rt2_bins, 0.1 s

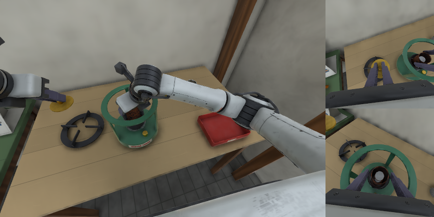R 519 33 171, 48 27 -84, 50 -87 1, 80. L 522 256 271, 57 -8 -82, -15 -99 -1, 14. Base. Head -13 50. Camera 145 -17 584, 63 -14 -77, -22 -98 0

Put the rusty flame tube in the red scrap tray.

0 128 128 127 128 128 128 95 128 128 128 128 128 128 255 128 128 128 128 128
